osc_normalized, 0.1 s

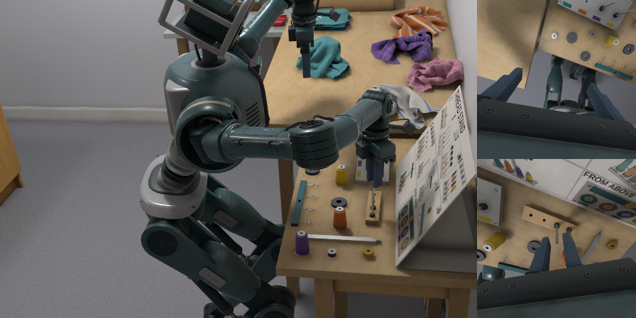R 430 -153 105, 0 -1 -100, 44 -90 0, 22. L 269 180 278, 1 0 -100, 0 -100 0, 110. Base. Camera 290 -1539 1021, -12 85 -52, 99 8 -9

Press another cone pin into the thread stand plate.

[0.003, 0.003, -0.095, 0.000, 0.000, 0.000, 0.60, 0.000, 0.000, 0.000, 0.000, 0.000, 0.000, -1.00, 0.000, 0.000, 0.000]
